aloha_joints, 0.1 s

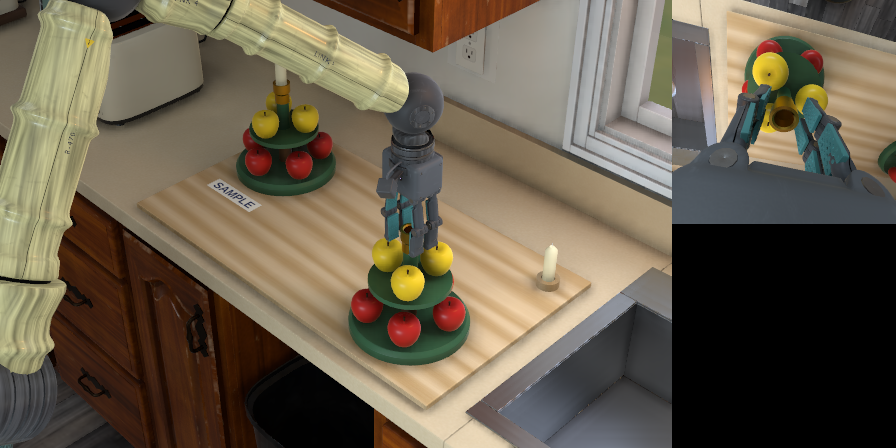R joints 145 -6 -33 101 28 -54 156, 704 -448 1108, 0 -1 -100, 31 95 0, 44. Torso joints 635. Camera -479 -1105 2112, 67 45 -59, 54 -84 -2
[2.539, -0.110, -0.569, 1.771, 0.485, -0.942, 2.725, 0.39, 0.635]

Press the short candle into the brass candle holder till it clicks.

[2.573, -0.050, -0.507, 1.771, 0.384, -0.910, 2.437, 0.39, 0.635]
